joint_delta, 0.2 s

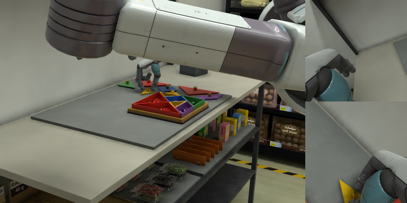R joints -22 83 40 87 91 -44 -9, 603 -761 42, 0 0 -100, 100 -1 0, 12, tips 21 35 154, 23 81 155, 9 55 92. L joints 128 27 -79 122 70 -101 91, 597 -63 325, 0 0 -100, -100 0 0, 119, tips 22 14 152, 30 -130 154, 6 -130 154. Torso joints 444. Camera 280 1070 549, 15 -94 -30, -99 -17 2

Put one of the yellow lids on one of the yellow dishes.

R500500500500500500500493t500506500i500496500m500500499
